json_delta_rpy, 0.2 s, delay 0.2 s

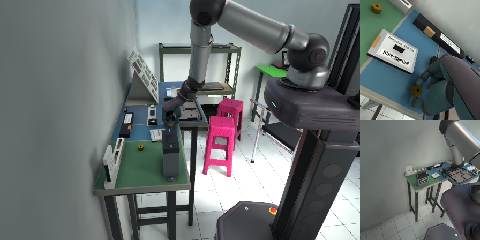R 521 -131 17, 0 0 -100, 99 17 0, 10, tips 15 29 124, 16 65 125, 6 43 74, -10 40 67, -22 39 60. Base. Camera 390 733 502, 9 -88 -47, -99 -11 1

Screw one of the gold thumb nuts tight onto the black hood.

{"arm": {"position": {"x": 0.1, "y": 1.0, "z": 10.6}, "rotation": {"roll": -0.4, "pitch": -0.5, "yaw": 0.5}, "grip": 0.00, "thumb": {"thumb_x": 1.1, "thumb_y": 7.0, "thumb_z": -2.8}, "index": {"index_x": 0.9, "index_y": -4.2, "index_z": -2.7}, "middle": {"middle_x": 0.1, "middle_y": -0.1, "middle_z": -3.3}, "ring": {"ring_x": 0.0, "ring_y": 0.0, "ring_z": -3.1}, "little": {"little_x": 0.8, "little_y": -0.1, "little_z": -2.0}}}
